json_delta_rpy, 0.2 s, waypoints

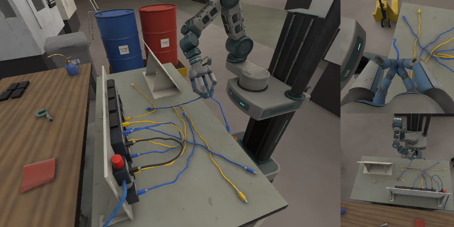R 352 44 164, -15 61 -78, 82 -37 -44, 7, tips 0 -13 157, 13 0 158, 0 13 157, -14 0 157. Base. Camera 693 653 632, -18 -74 -65, -96 28 -6

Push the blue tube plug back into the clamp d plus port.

{"arm": {"position": {"x": 0.4, "y": 0.8, "z": 0.0}, "rotation": {"roll": 0.0, "pitch": 0.1, "yaw": -0.8}, "grip": 0.00, "thumb": {"thumb_x": 0.0, "thumb_y": 10.0, "thumb_z": -5.0}, "index": {"index_x": -16.0, "index_y": 0.0, "index_z": -9.0}, "middle": {"middle_x": 0.0, "middle_y": -15.5, "middle_z": -8.5}, "ring": {"ring_x": 14.9, "ring_y": 0.0, "ring_z": -8.0}}, "base": {"forward": -0.1, "left": 0.0, "turn_left": 0.0}}
